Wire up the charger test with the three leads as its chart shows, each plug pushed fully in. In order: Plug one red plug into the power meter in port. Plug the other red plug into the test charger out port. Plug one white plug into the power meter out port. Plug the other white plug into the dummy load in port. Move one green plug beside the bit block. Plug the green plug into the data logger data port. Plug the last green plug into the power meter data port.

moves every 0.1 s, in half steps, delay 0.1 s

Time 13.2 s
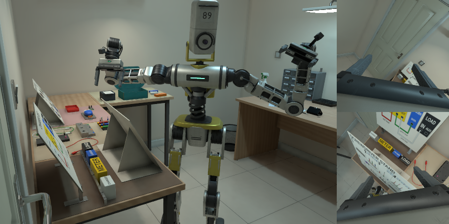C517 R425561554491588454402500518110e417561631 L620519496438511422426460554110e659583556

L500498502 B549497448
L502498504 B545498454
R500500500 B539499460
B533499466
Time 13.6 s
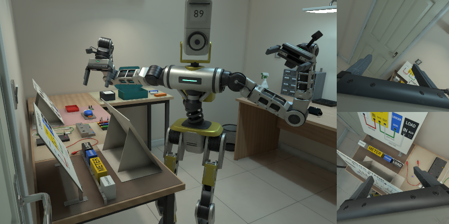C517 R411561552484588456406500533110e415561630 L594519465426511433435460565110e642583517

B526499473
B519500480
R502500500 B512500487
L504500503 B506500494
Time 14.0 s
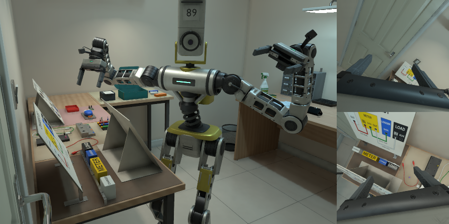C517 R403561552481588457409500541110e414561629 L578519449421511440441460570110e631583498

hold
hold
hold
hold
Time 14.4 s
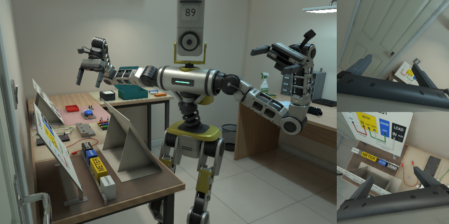C517 R403561552480588458409500542110e414561629 L577519448420510440442460571110e629584495

hold
E496502
E479511
E451526
E419543
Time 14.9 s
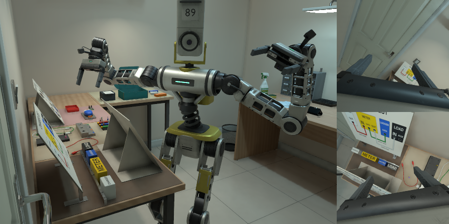C517 R403561552480588458409500542110e414561629 L577519448420510440442460571110e629584495

E389559
E365571
E350579
E345581
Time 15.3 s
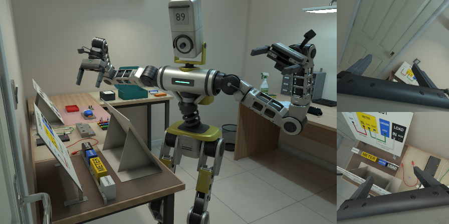C517 R403561552480588458409500542110e414561629 L577519448420510440442460571110e629584495

E350578
E366570
E390557
E422541
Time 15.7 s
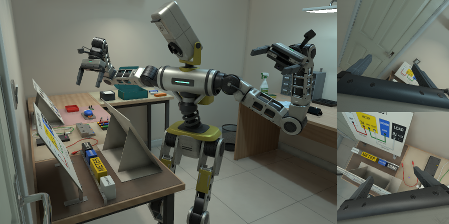C517 R403561552480588458409500542110e414561629 L576519448420510440442460571110e629584495

hold
hold
hold
hold
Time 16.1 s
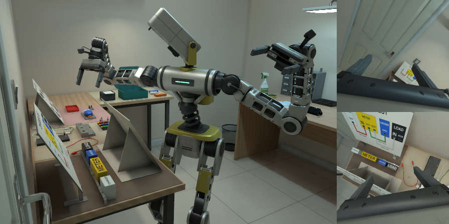C517 R403561552480588458409500542110e414561629 L576519448420510440442460571110e629584495

hold
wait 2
R484524505506500496489
R463550512515502493472
R449572517521502491500
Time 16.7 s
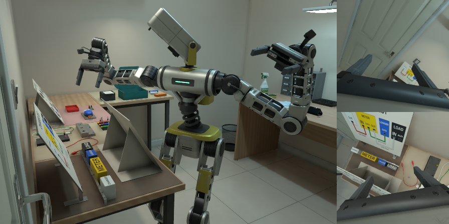C517 R402562553481589459409500542105e414561629 L577519448420510440442460571110e629584495

R441582518523502490483
R439584520523502488500
R439584520525502488486
R439586518525502490500
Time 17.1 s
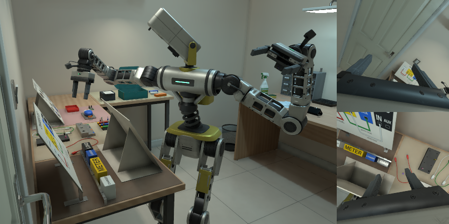C517 R389579556488596475410500543065e415561631 L577519448420510440442460571110e629584495

R441588516523502490489
R445590510523502490500
R447592506523502490493
R452594501523502490500
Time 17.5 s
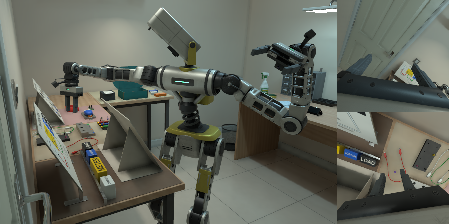C517 R377599560497600493411500545040e412556626 L577519448420510440442460571110e629584495

R456594495521502491500
R463594489519500491500
R467592486519500491500
R475578484515500493500
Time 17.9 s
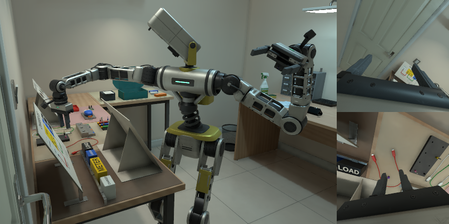C517 R367620559505599509411500546033e405551612 L577519448420510440442460571110e629584495

R485558487510500497497
R491534491506500498500
R494518494
hold
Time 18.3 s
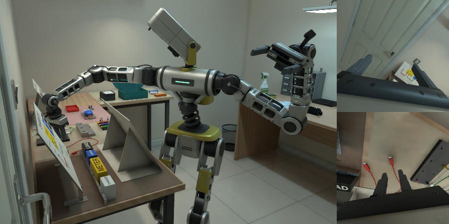C517 R363633557509598518411500546030e402553598 L576519448420510440442460571110e629584495

R500502498500500500500
hold
R500500500
hold
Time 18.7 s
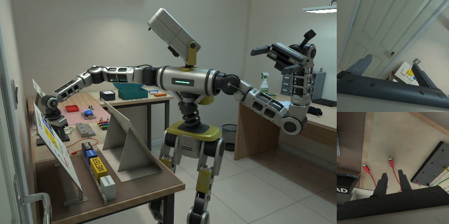C517 R363634557509598519411500546030e402553596 L576519448420510440442460571110e629584495

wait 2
R500524500500500500497
R500548502500500500496
R500552502
R500544500
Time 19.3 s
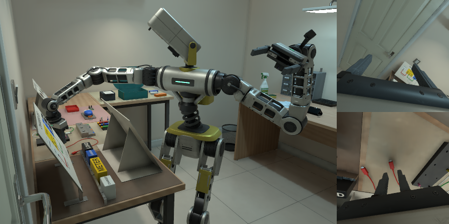C517 R363639557509598519411500546026e402555595 L577519448420510440442460571110e629584495

R500530498
R500518498
R500508500e499496492
hold
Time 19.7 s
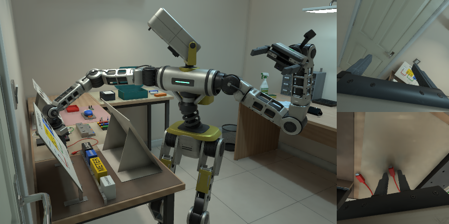C517 R363646557509598519411500546026e402558592 L576519448420510440442460571110e629584495

hold
hold
R500500500500500500474
hold
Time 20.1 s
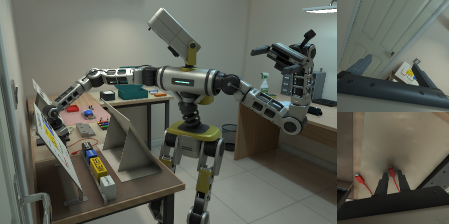C517 R363646557509598519411500546026e402557591 L576519448420510440442460571110e629584495

hold
hold
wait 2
R503474510e502496528
R509446523
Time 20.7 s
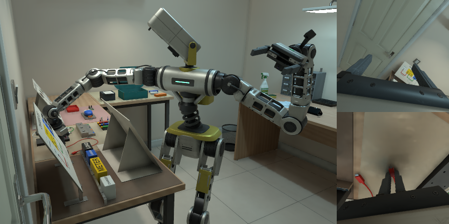C517 R363646557509598519411500545012e402557591 L576519448420510440442460571110e629584495

R516428537498500502500
R523422546494500502500
R530424556492500503500
R538430561490500505500
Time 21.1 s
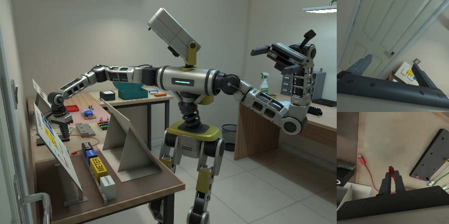C517 R367630565507599515411500546012e404553608 L576519448420510440442460571110e629584495

R542432559485500507500
R544430555484498507500
R545428547479498509500
R548424537477498510500e567536573
